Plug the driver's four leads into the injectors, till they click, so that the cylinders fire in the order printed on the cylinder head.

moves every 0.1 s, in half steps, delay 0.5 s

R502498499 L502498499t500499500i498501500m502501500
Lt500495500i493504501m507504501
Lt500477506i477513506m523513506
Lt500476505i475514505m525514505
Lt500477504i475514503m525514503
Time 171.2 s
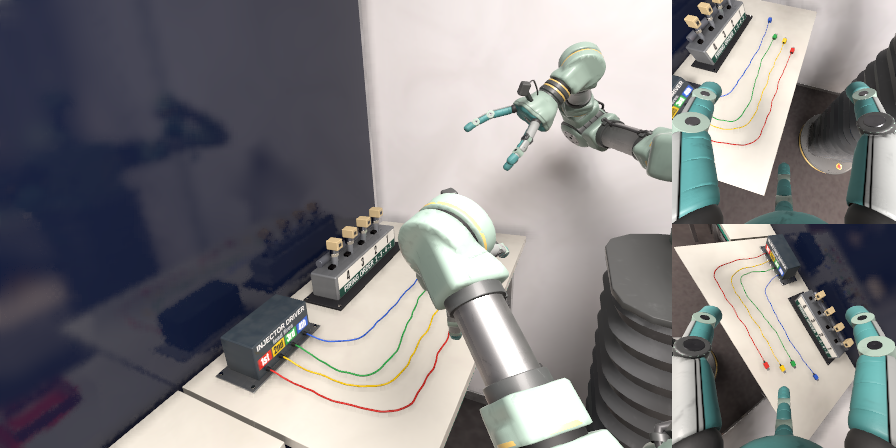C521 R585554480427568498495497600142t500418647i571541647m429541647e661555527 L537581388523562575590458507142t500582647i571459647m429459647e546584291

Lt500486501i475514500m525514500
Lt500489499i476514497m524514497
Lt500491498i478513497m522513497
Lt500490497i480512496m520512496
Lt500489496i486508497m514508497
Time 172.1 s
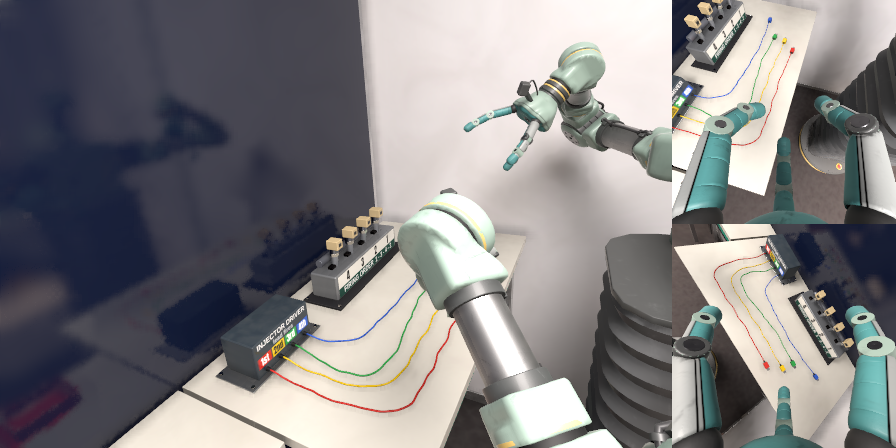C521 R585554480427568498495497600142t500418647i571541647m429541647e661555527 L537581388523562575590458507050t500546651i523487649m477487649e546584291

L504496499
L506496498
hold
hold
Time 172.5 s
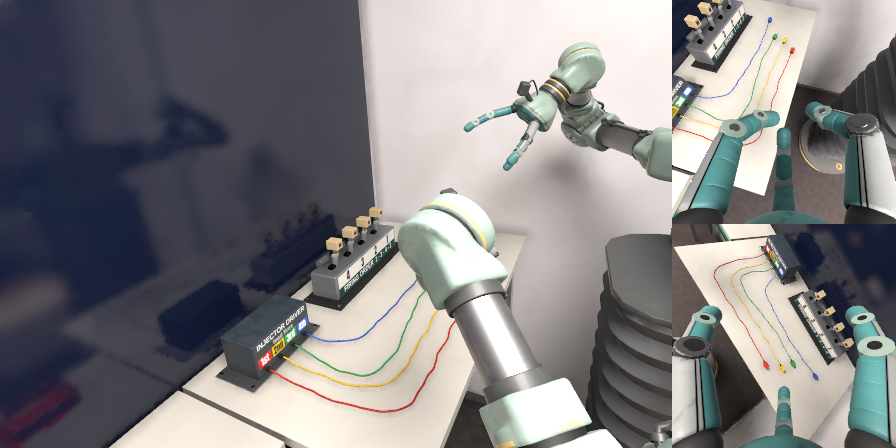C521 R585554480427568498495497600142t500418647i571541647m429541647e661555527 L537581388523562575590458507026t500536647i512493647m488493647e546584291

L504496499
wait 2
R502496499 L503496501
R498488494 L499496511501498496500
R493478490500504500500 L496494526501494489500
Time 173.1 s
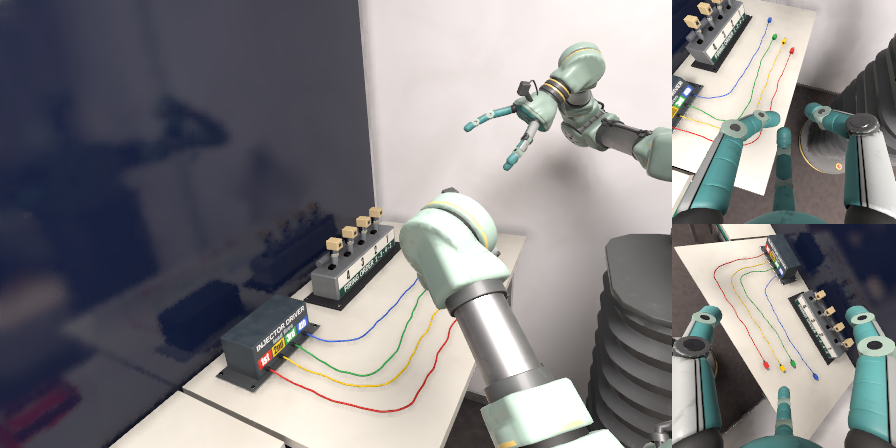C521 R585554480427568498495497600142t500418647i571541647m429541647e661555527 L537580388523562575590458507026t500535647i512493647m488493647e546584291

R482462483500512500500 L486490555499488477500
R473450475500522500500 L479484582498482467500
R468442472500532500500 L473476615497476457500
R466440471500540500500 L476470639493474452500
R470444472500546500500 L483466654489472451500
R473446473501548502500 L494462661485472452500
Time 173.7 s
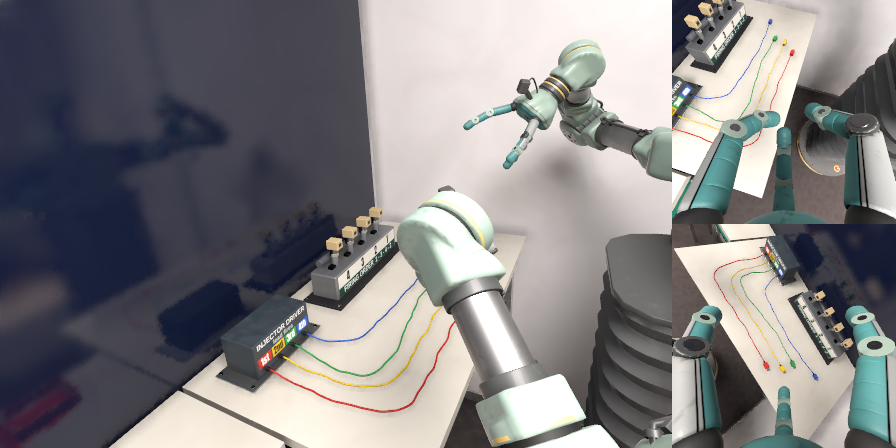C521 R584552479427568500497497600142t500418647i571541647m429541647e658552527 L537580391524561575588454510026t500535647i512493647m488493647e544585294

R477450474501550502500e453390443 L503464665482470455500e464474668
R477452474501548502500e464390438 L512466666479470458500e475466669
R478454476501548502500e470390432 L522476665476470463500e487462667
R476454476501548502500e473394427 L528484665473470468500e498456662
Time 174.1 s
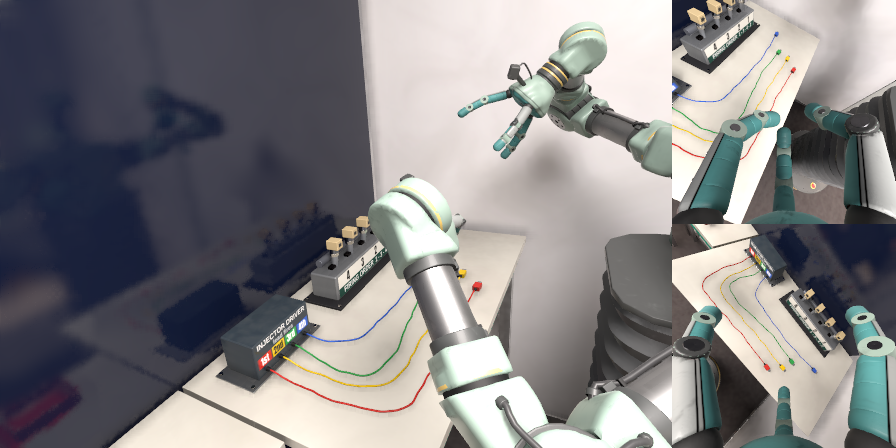C521 R578543475428568514516497599142t500418647i571541647m429541647e646538522 L532576411529557577572434522026t500535647i512493647m488493647e536586315

R474454477500550500500e475398420 L535500661473468473500e511458656
R474452477500550500500e475404413 L540512655472466477500e521462648
R471448473500548500500e475408407 L540526636474466485500e528474630
R468444472501546502500e477414400 L536532617478470490500
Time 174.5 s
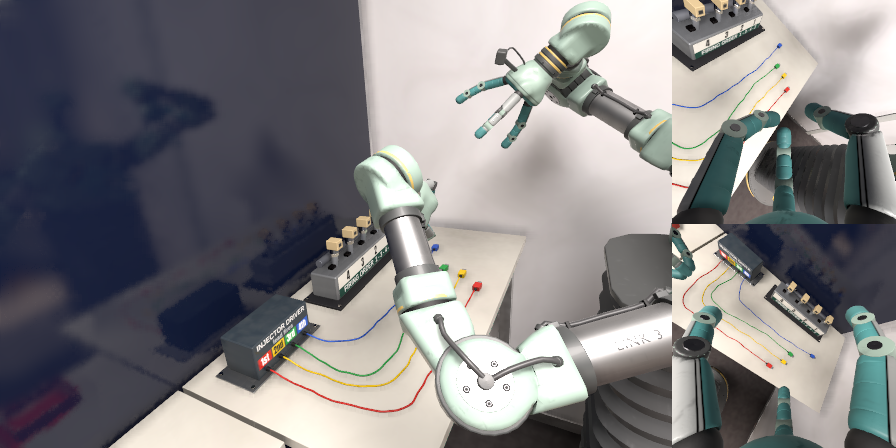C521 R574536472434568532542497591142t500418647i571541647m429541647e640520512 L533571437531558575550423540026t500535647i512493647m488493647e530581341

R465440469501542502500e480418395 L528532583484476495500
R465438469503536501500e484426396 L519526555489482497500
R470444472502526499500e486446414 L511514528
R476456478e488468441
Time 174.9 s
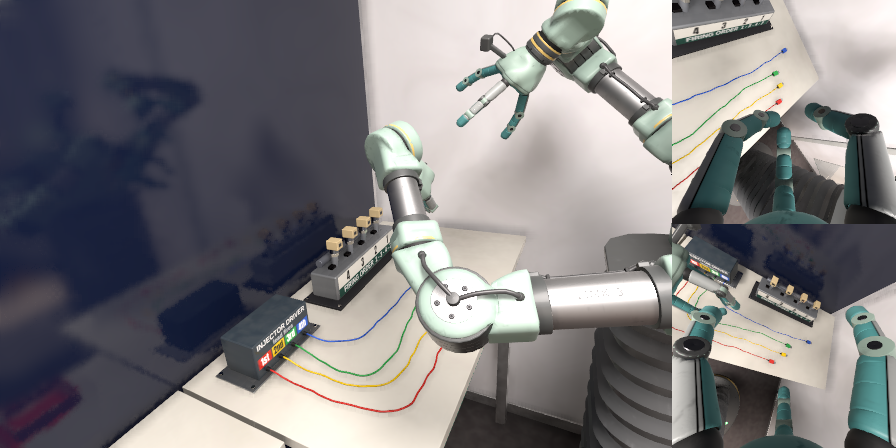C521 R569528469447568550567497574142t500418647i571541647m429541647e636504499 L539574465526567570528426561026t500535647i512493647m488493647e533574364

R487474485500506500500 L503500501
hold
hold
L504498499
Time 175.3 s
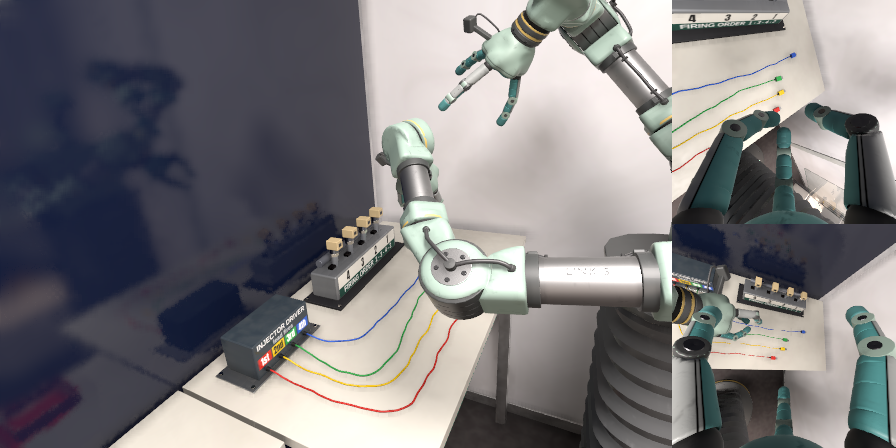C521 R564519465458568560580497560142t500418647i571541647m429541647e634491483 L541578474521571567521430568026t500535647i512493647m488493647e536573375

hold
hold
hold
hold
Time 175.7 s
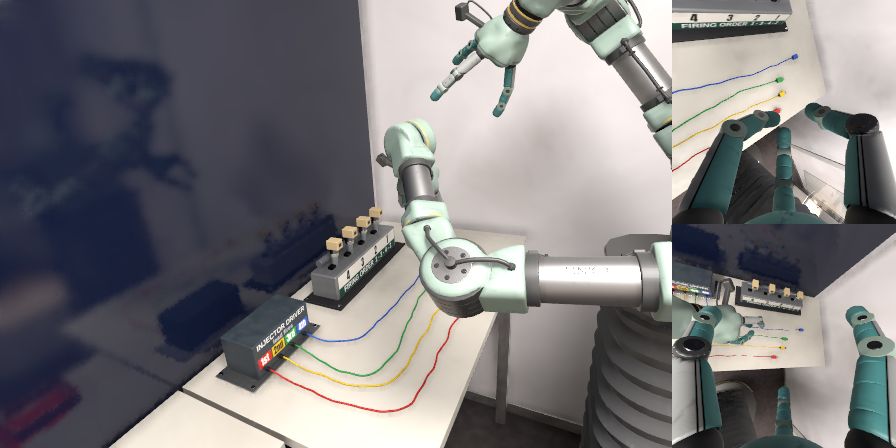C521 R562517464459568561581497559142t500418647i571541647m429541647e634489478 L541578474521571567521430568026t500535647i512493647m488493647e536573375

R503496497 L501498497
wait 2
R503496497
R503496497
hold
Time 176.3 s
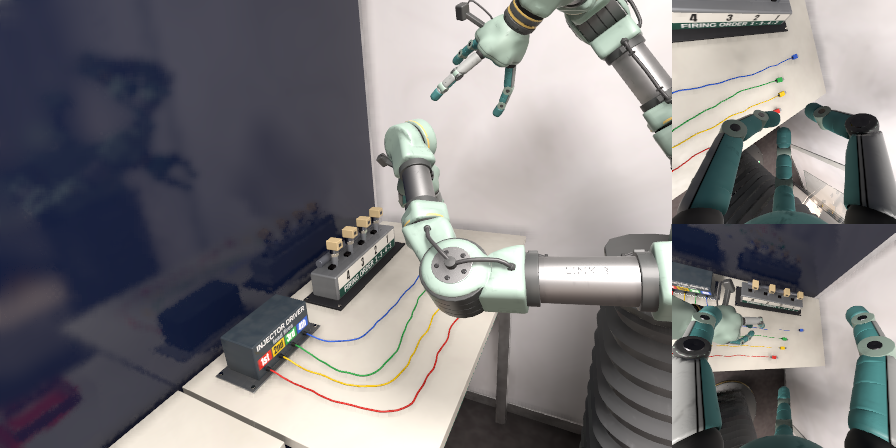C521 R563517464459568561581497559142t500418647i571541647m429541647e634489479 L541578474521571567521430568026t500535647i512493647m488493647e536573375

hold
B502497498
B507490494
B515479487
L502500508 B524468480
B531458473
B536450469
B538446466
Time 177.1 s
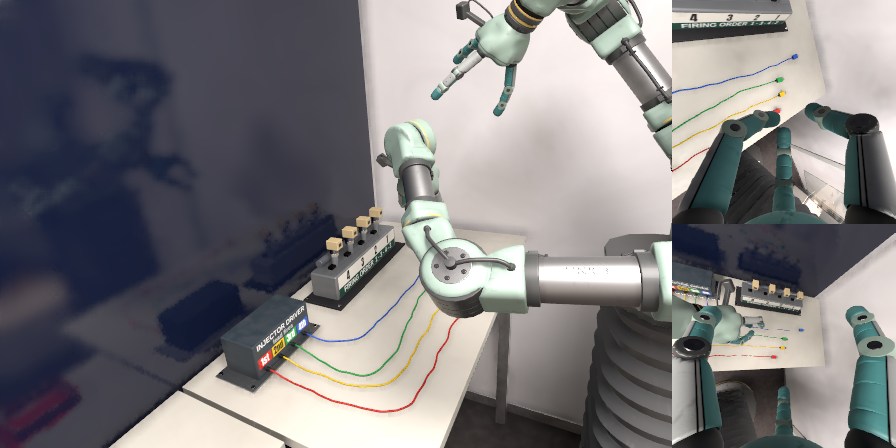C521 R563516464459568561581496558142t500418647i571541647m429541647e634489480 L542578475521571568521429567026t500535647i512493647m488493647e536573378

B538445466
B537448467
B534452470
B529459474
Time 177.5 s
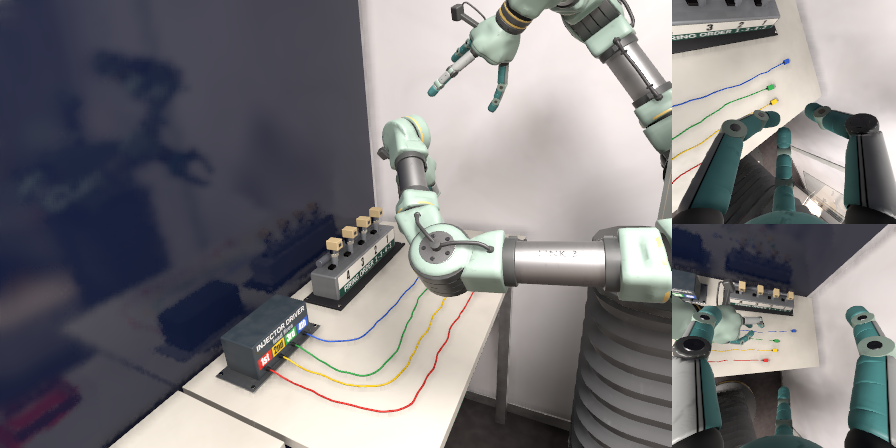C521 R565516486463568563584496553142t500418647i571541647m429541647e638489501 L545578498525571566525429566026t500535647i512493647m488493647e534573405

B522468480
B515480487
B507491494
hold
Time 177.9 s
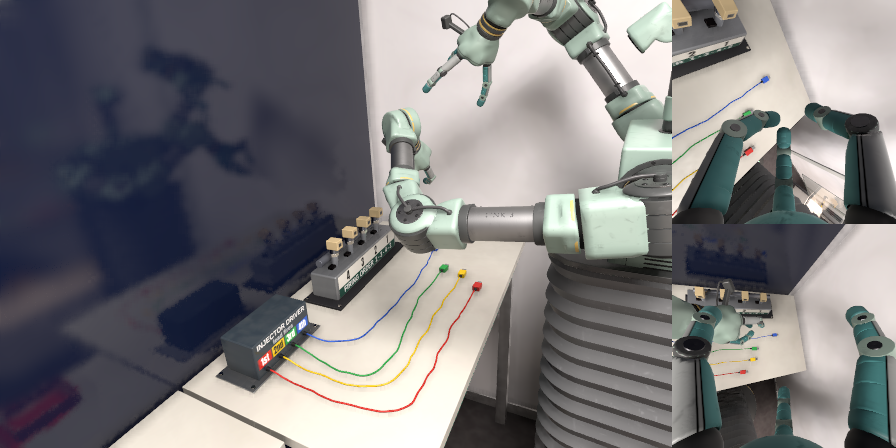C521 R572517522469568566589497545142t500418647i571541647m429541647e646489527 L553578535531571563531430564026t500535647i512493647m488493647e532573441

hold
hold
hold
hold
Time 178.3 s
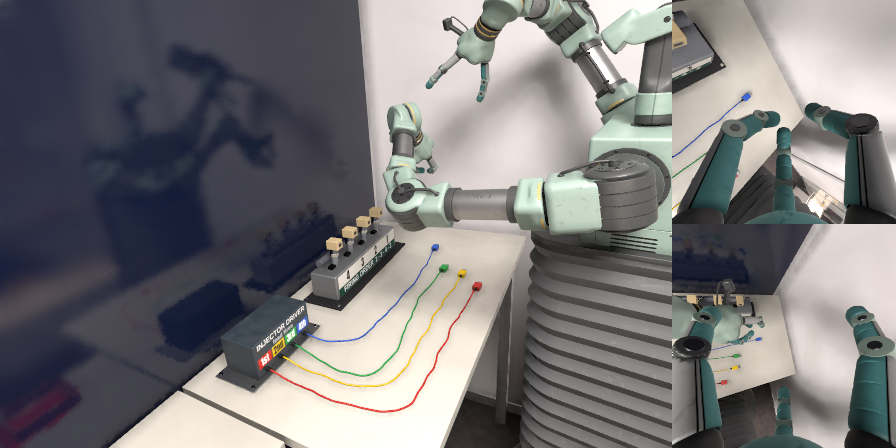C521 R578517541472568567591497541142t500418647i571541647m429541647e650488538 L559579555534571561535430563026t500535647i512493647m488493647e533573457

hold
hold
hold
hold
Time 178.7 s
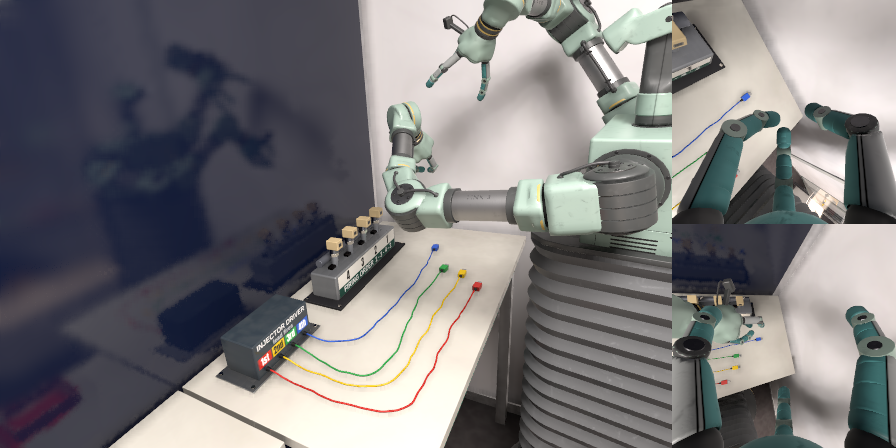C521 R577516537472568568591496541142t500418647i571541647m429541647e650489538 L559578552534571562534429562026t500535647i512493647m488493647e533573457

hold
hold
hold
hold
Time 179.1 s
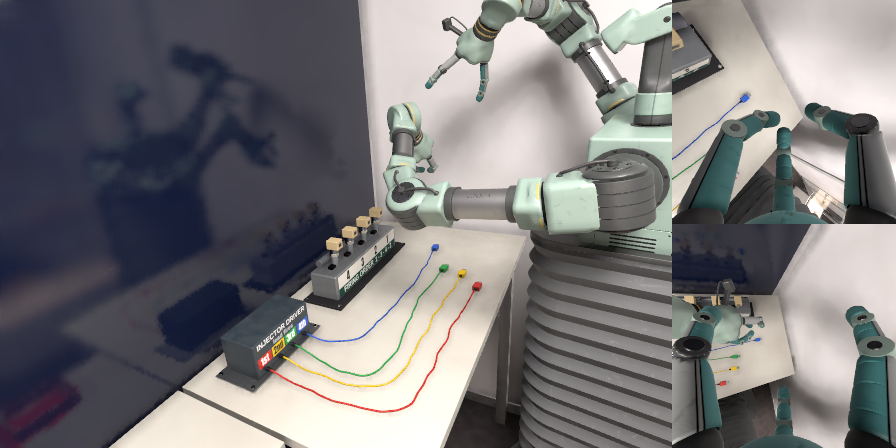C521 R578517539472568568591497541142t500418647i571541647m429541647e650489539 L559578554534571562534430562026t500535647i512493647m488493647e533573458

L503512503
L502528506
L503560516500502500500
L503588522
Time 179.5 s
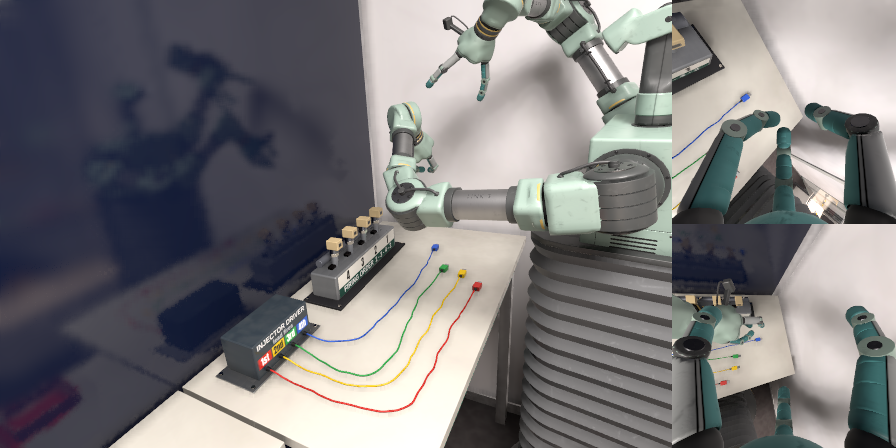C521 R577516538472568568591497541142t500418647i571541647m429541647e650489539 L559578553534571562534429562026t500535647i512493647m488493647e533573458

L504620528
L506644527500502500500
L507660521e535602498
L508666512500500500500
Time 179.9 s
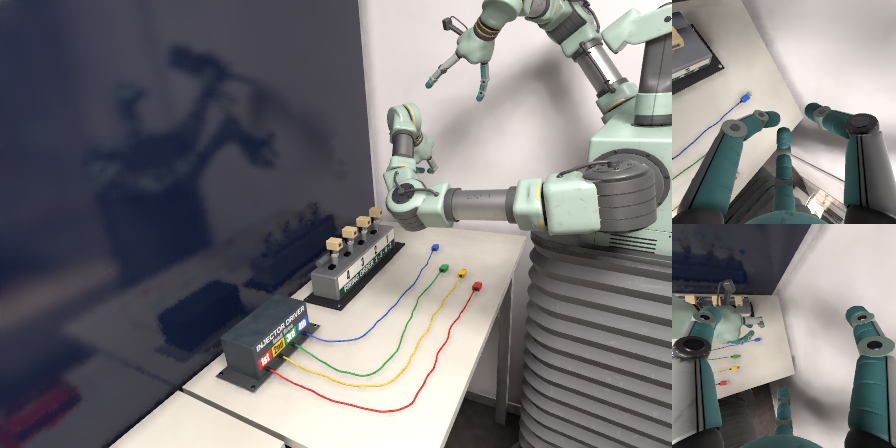C521 R577516539472568568591497541142t500418647i571541647m429541647e650489539 L559581554534571562534430562026t500535647i512493647m488493647e534576458

L506668500500498500500
L506666492500496500500
L504652486
L504632486502496499500
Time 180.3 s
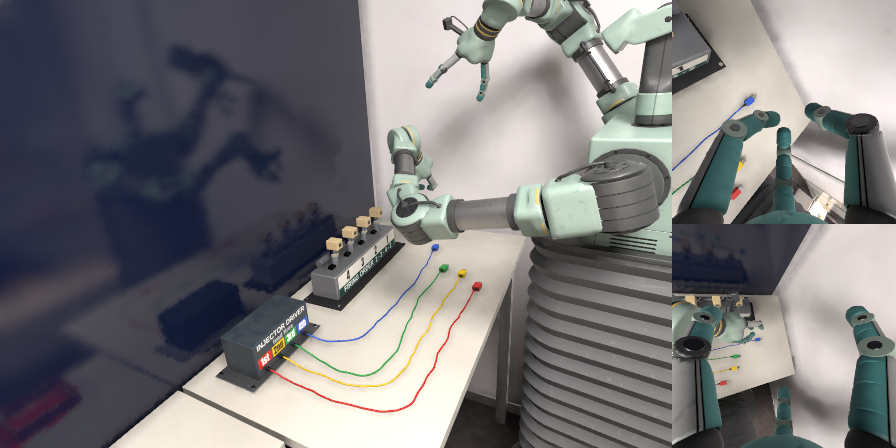C521 R577516539472568568591497541142t500418647i571541647m429541647e650489539 L559600559535571561535430562026t500535647i512493647m488493647e537588458

L502596487
L501566491e524540488
L502534493
hold
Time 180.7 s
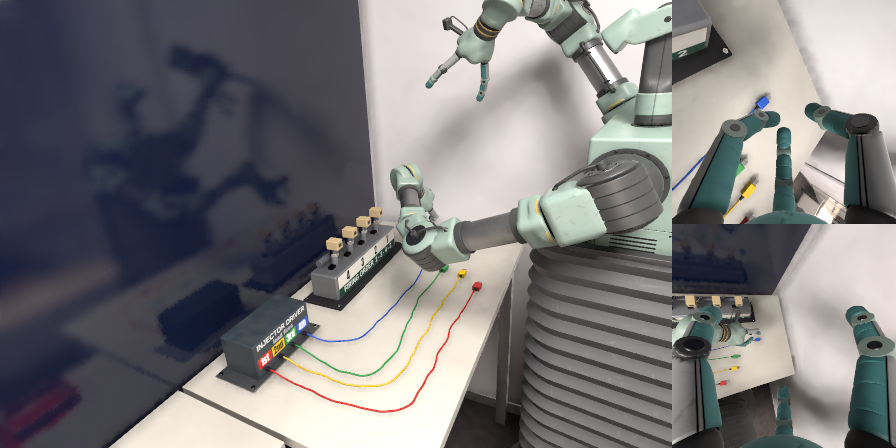C521 R578516539472568568591497541142t500418647i571541647m429541647e650489539 L560627560535571561534430562026t500535647i512493647m488493647e543604455

hold
L501498497
hold
hold
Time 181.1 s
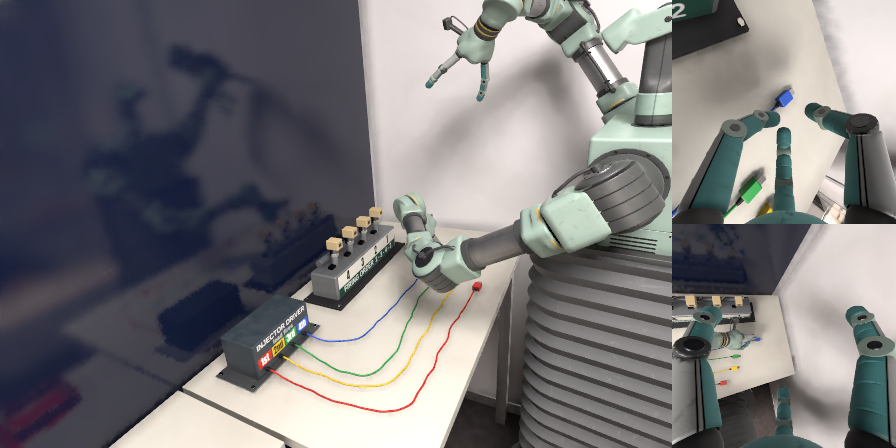C521 R577516539472568568591497541142t500418647i571541647m429541647e650489539 L560643558534570562533429562026t500535647i512493647m488493647e546612452

L503502503
L507508508
L512518519501500502500
L517526528
L521532533
L521536533
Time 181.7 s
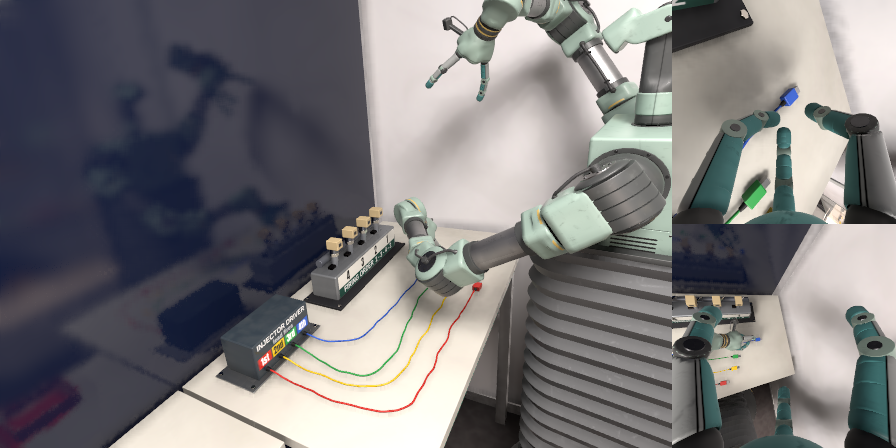C521 R577516539472568568591497541142t500418647i571541647m429541647e650489539 L560644558534570562533429562026t500535647i512493647m488493647e547612452

L518530526
L514524519
L510512513
L507506510
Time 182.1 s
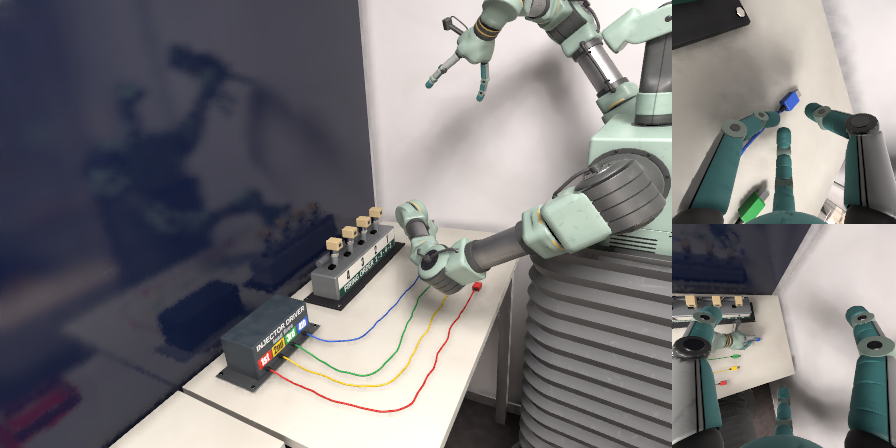C521 R577516539472568568591497541142t500418647i571541647m429541647e650489539 L562648562534571562534429562026t500535647i512493647m488493647e550613455

L506500506
hold
hold
hold
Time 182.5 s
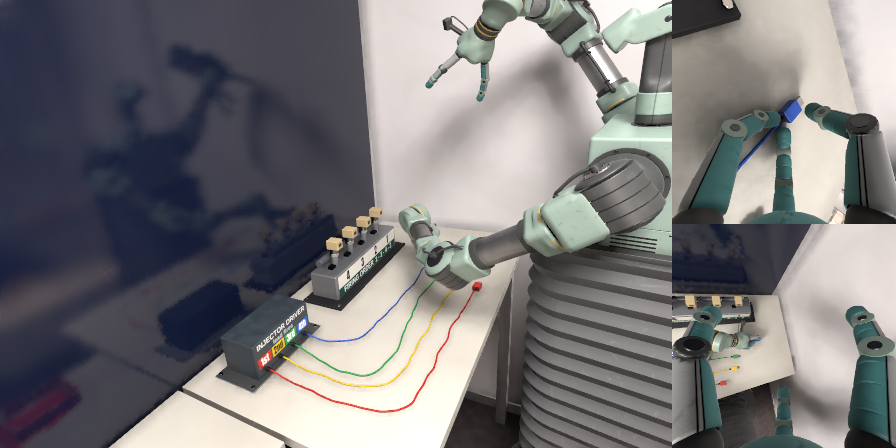C521 R578516539472568568591497541142t500418647i571541647m429541647e650489539 L565653566534571562534429562026t500535647i512493647m488493647e554613459

Li497502500m503502500
hold
Li497502500m503502500
Li496502500m504502500
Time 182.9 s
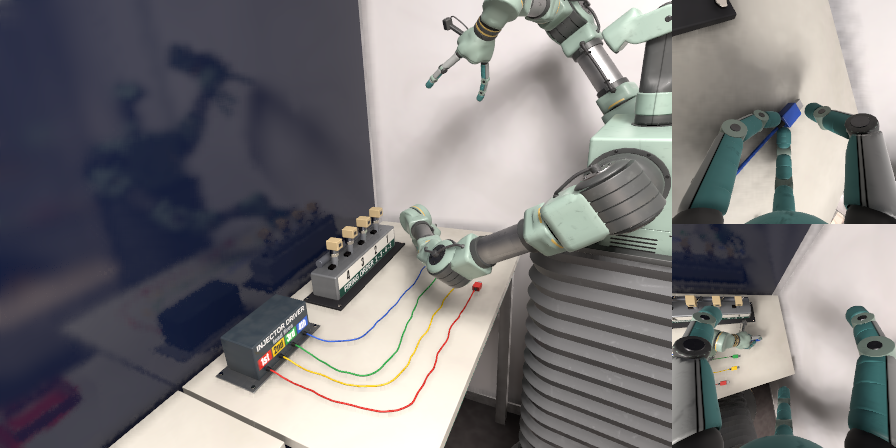C521 R578516539472568568591497541142t500418647i571541647m429541647e650489539 L565653567534571562534429562025t500535647i511493647m489493647e555613460

hold
L501496497i495502499m505502499
Li493502498m507502498
Li491502496m509502496
Li491501496m509501496
hold
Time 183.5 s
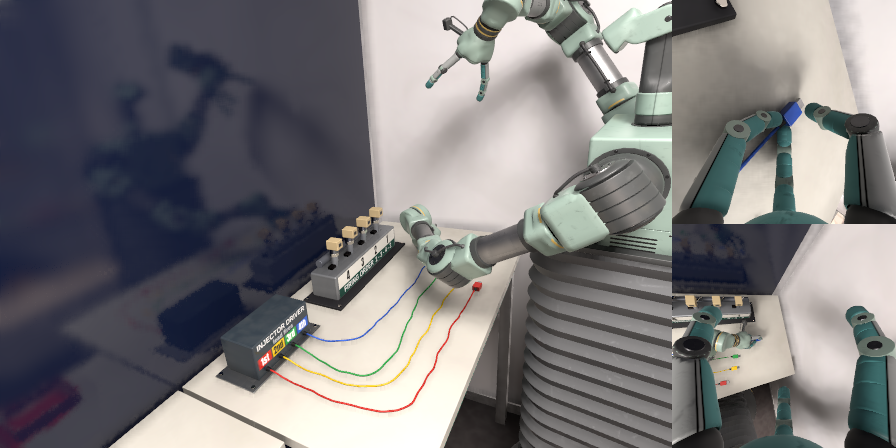C521 R578516539472568568591497541142t500418647i571541647m429541647e650489539 L565653567534571562534429562022t500535647i510495648m490495648e555613460

hold
L501486497
L501472496
L498446492
L495424485500496500500
L489400472498488501500e461476481
L486386460500478500500
L478384450501466502500
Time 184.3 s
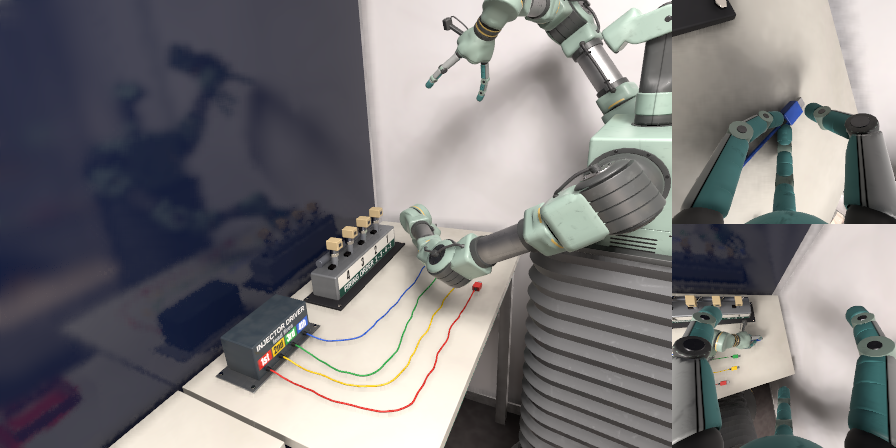C521 R578516539472568568591497541142t500418647i571541647m429541647e650489539 L565652567534571562534429562021t500535647i509496648m491496648e554612460

L475396445501458502500
L474414443500454500500
L473428448500452500500e457472463
L474442451500452500500e456464467
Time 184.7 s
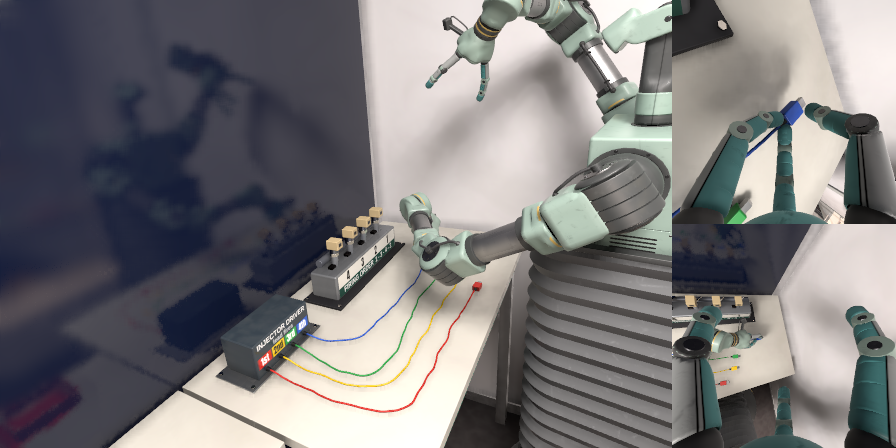C521 R578517539472568568591497541142t500418647i571541647m429541647e650489539 L563636563529571564530430564021t500535647i509496648m491496648e549609457

L474452456500450500500e456456472
L474460458502450499500e462454478
L475464462502450499500e462444485
L477468465500452500500e455414491
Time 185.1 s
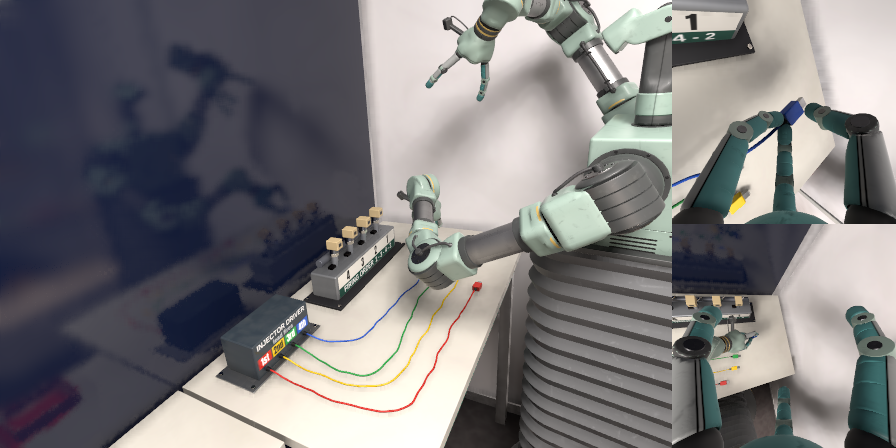C521 R578516539472568568591497541142t500418647i571541647m429541647e650489539 L558623555512571569513430570021t500535647i509496648m491496648e541607450

L477472467500452500500e451380496
L476478470500452500500e455356504
L475482472500450500500e468350512
L471486475500450500500e486360523
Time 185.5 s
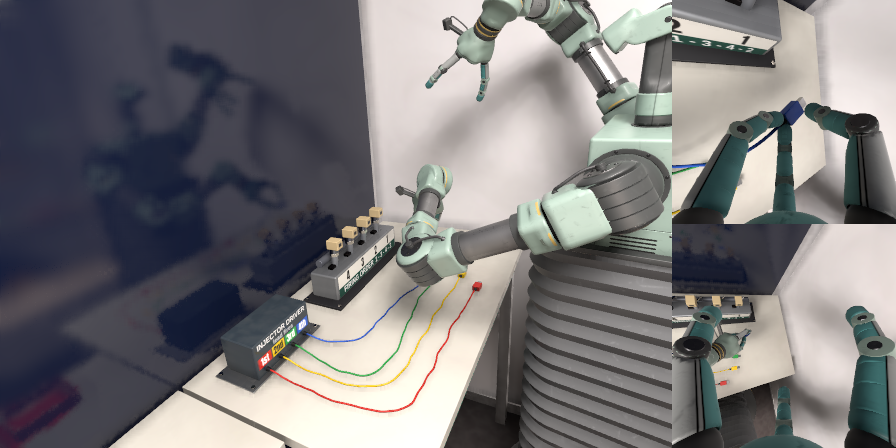C521 R577516539472568568591497541142t500418647i571541647m429541647e650489539 L554617549495571571496429571021t500535647i509496648m491496648e535599446

L470488478500450500500e501378531
Re495504504 L471490480500450500500e511396536
L469492482500450500500e521414540
L469496487500450500500e526432542
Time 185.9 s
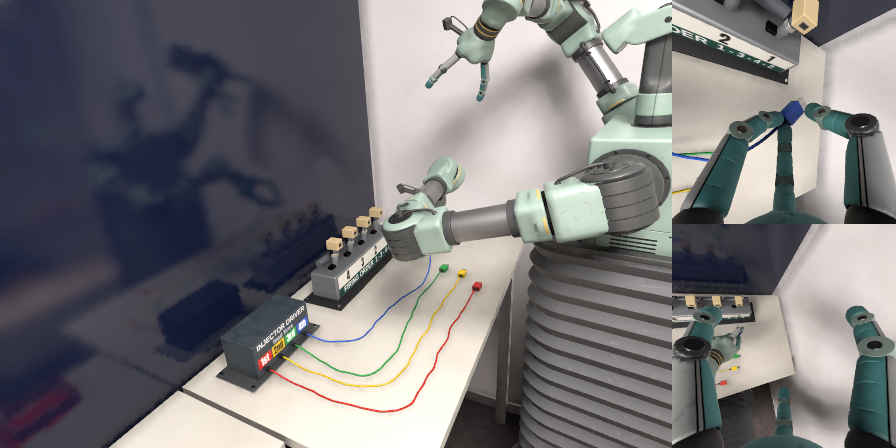C521 R577516539472568568591497541142t500418647i571541647m429541647e650489538 L550614545476570567479429567021t500535647i509496648m491496648e527579446

L466498492500450500500e531446547
L461502497500450500500e534458548
L457504503501452502500e536466549
L449510512501458502500e535474546
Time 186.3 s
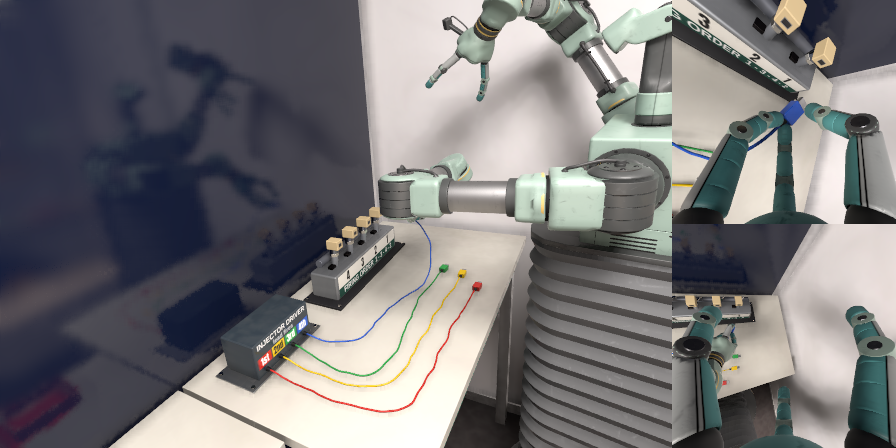C521 R577516539472568568591497541142t500418647i571541647m429541647e650489539 L544613541459570558461429559021t500535647i509496648m491496648e528561451

L443510520501466502500e531484540
L448508522500478500500e520492525
L460502519e514498519
L476500510e507500510
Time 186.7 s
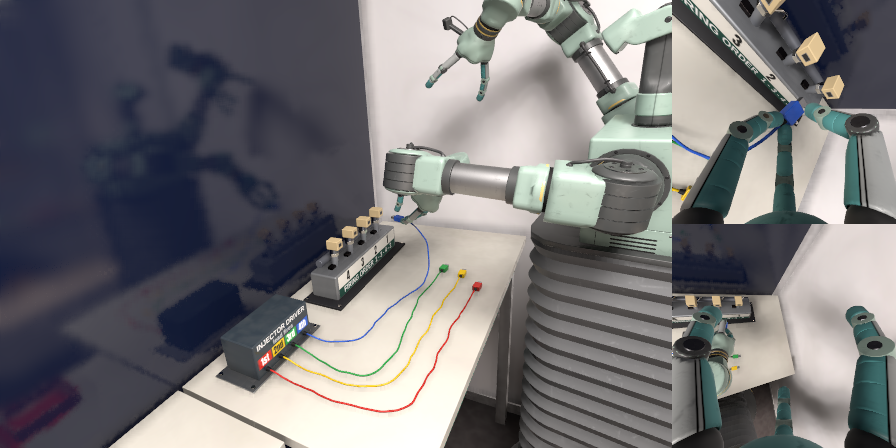C521 R577516539472568568591497541142t500418647i571541647m429541647e650489539 L538613540445570545447429546021t500535647i509496648m491496648e533553458

L489498504
hold
hold
hold
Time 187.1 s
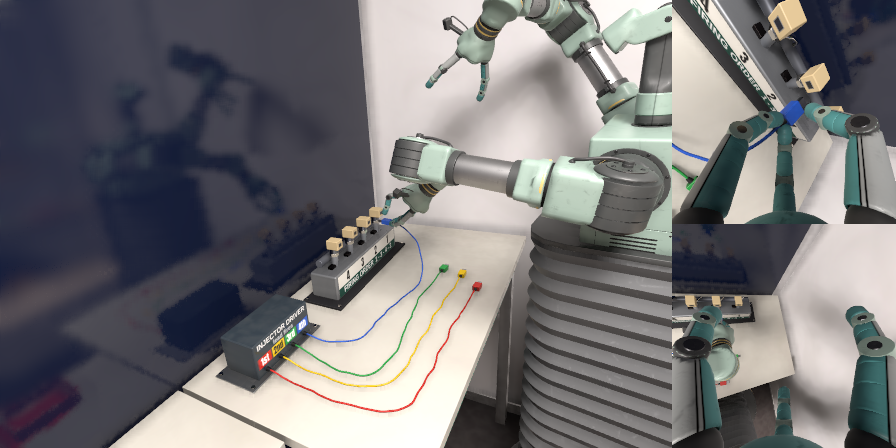C521 R577517539472568568591497541142t500418647i571541647m429541647e650489539 L528615544438570535441429537021t500535647i509496648m491496648e537550462

hold
L498500501
L494500502499500496500e504500505
L487502506498500492500e500502500
L483502507496502489500e500498500
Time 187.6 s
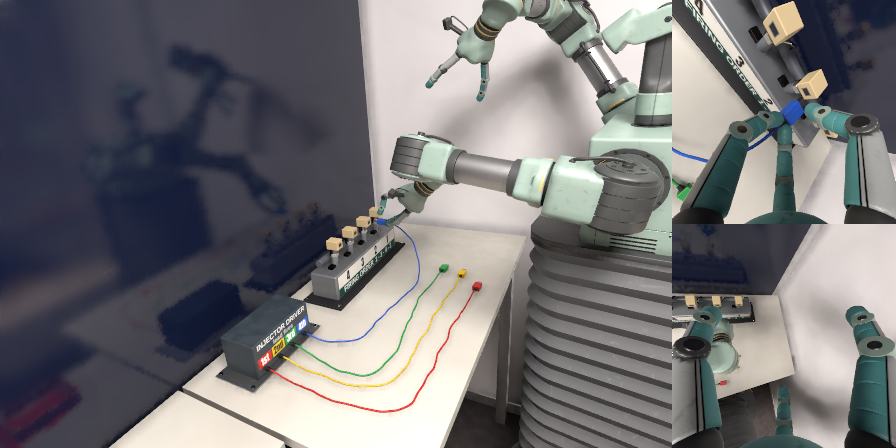C521 R578516539472568568591497541142t500418647i571541647m429541647e650489539 L527615544438570536441429537021t500535647i509496648m491496648e537549463

L483502507496502489500
L485502507
L490500503498500494500
L496498501499500498500
hold
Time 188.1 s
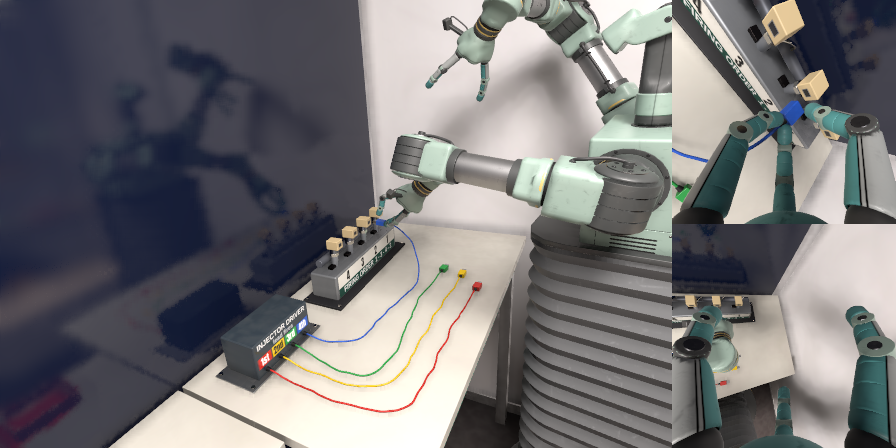C521 R578516539472568568591497541142t500418647i571541647m429541647e650489539 L525616546441573535438432539021t500535647i509496648m491496648e537549463

hold
L499498498501500502500
L497500497501500504500
L496500499502500506500
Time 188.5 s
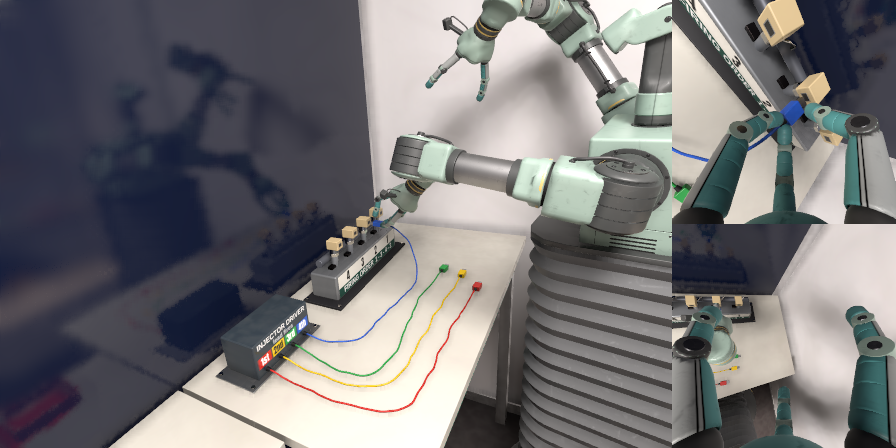C521 R577516539472568568591497541142t500418647i571541647m429541647e650489539 L524617546443575534436434539021t500535647i509496648m491496648e537549462

L494500500
L494498502
L492496502
L493494504502498499500
L493494504
hold
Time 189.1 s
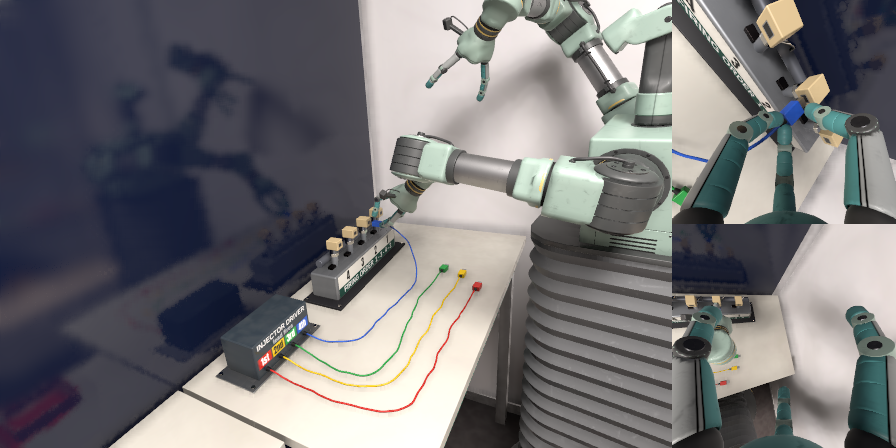C521 R577516539472568568591497541142t500418647i571541647m429541647e650489539 L523617547442574535437433539021t500535647i509496648m491496648e537550463

L494496502i498502498m502501498
Lm502502498
Li497504498m502503498
Li495506497m505505497
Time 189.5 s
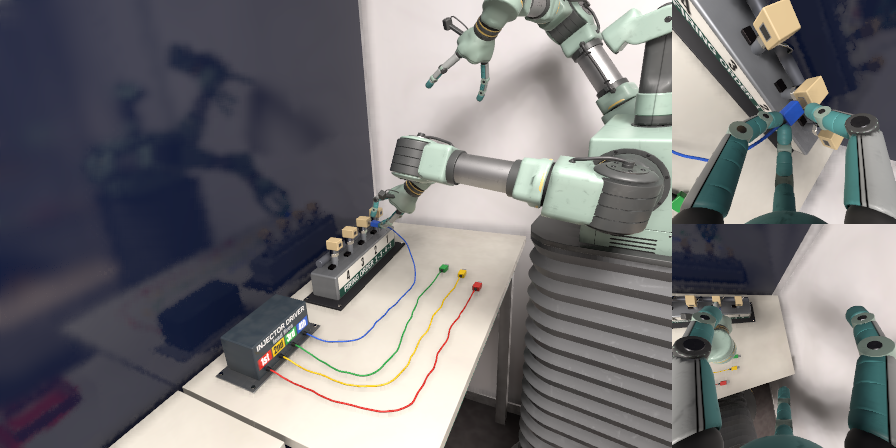C521 R578516539472568568591497541142t500418647i571541647m429541647e650489539 L522617547442573535437432538022t500535647i509494648m491495648e537550463

Li494507496m507507496
Li494507496
hold
hold
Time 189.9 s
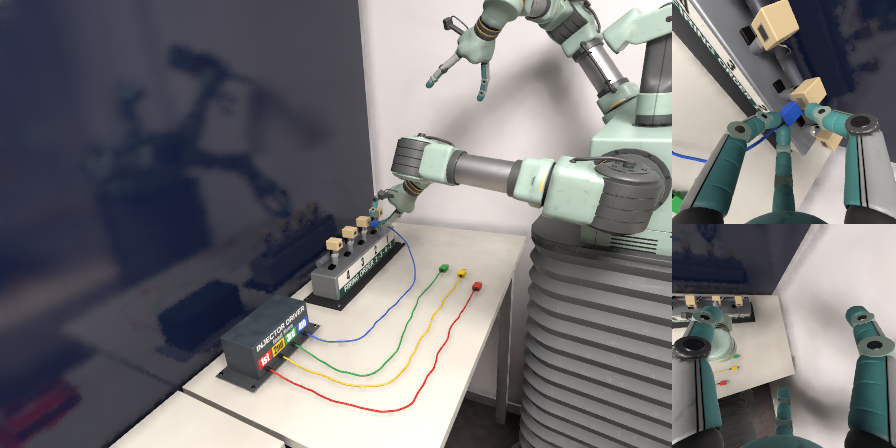C521 R578516539472568568591497541142t500418647i571541647m429541647e650489539 L522617548442574534437432538023t500535647i510494648m490494648e537550463

hold
L489492504500500500500i494500498m504499498
L483488505i491500496m506499497
L474484510499500498500i489500495m509499496
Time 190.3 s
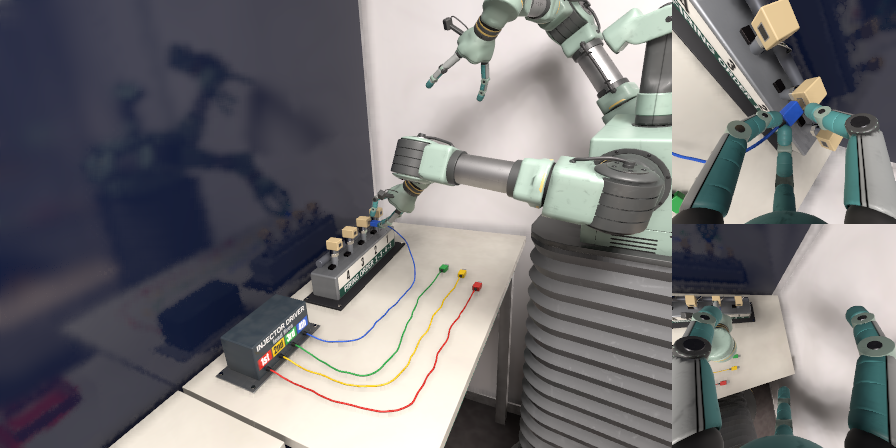C521 R578516539472568568591497541142t500418647i571541647m429541647e650489539 L522617548442574534437432538022t500535647i510496648m491496648e537550463

L469482514i487505493m512503494
L465482517i486510491m515508492
L462482518i487516490m514512491
L458482519
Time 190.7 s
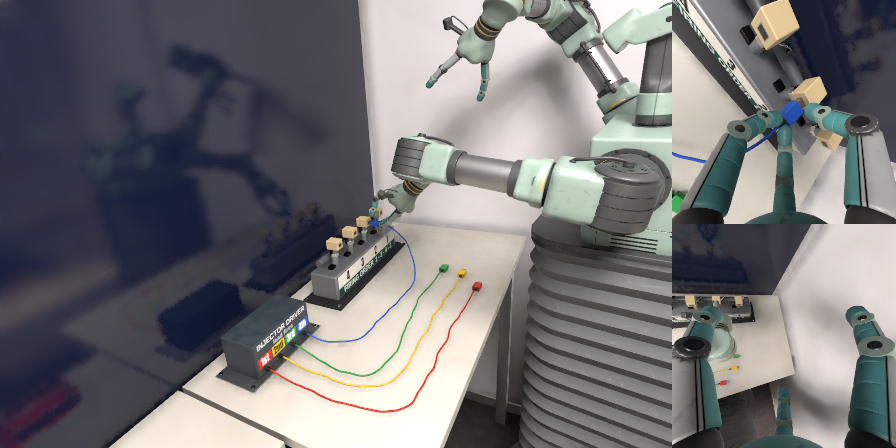C521 R578516539472568568591497541142t500418647i571541647m429541647e650489539 L521616548442574534437433539024t500535647i509493648m490493648e537550463

L460486519
L461486516i488513493
hold
L473494508
